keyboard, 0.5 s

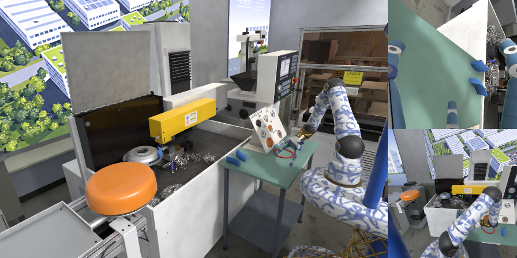R 514 716 1286, -79 53 -31, -56 -42 71, 142, tips 0 -82 147, 70 41 147, -71 41 147. Base. Camera 947, -1 38 93, 100 4 0

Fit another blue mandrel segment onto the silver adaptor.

B 1 -126 -0.2
